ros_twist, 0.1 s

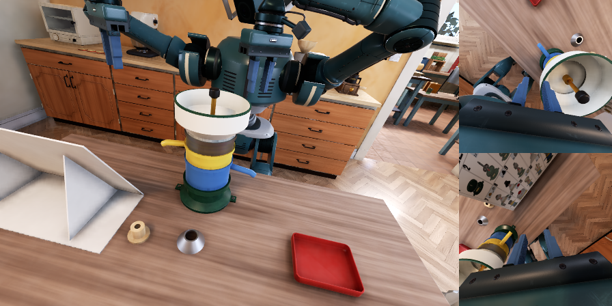R 347 -332 353, 0 -1 -100, -57 -82 1, 34. L 326 37 348, 0 1 -100, 57 -82 -1, 27. Base. Camera 852 41 481, -84 -8 -54, -17 98 13

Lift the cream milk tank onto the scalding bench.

right_twist: {linear: {x: 0.000, y: 0.000, z: 0.000}, angular: {x: 0.00, y: 0.00, z: 0.00}}
right_gripper: {position: 0.034}
left_twist: {linear: {x: -0.007, y: -0.076, z: 0.000}, angular: {x: 0.00, y: 0.00, z: 0.00}}
left_gripper: {position: 0.027}
cmd_vel: {linear: {x: 0.000, y: 0.000}, angular: {z: 0.00}}
